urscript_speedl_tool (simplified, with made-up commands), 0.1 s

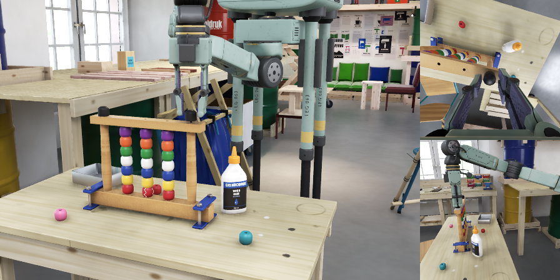R -41 152 974, 0 100 0, 99 0 -16, 34. Camera 414, 0 23 97, 100 0 0

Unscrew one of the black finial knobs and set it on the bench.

speedl(in_tool([-0.001, -0.004, 0.005, -0.01, 0.01, 2.02]), a=5)
rq_move(183)
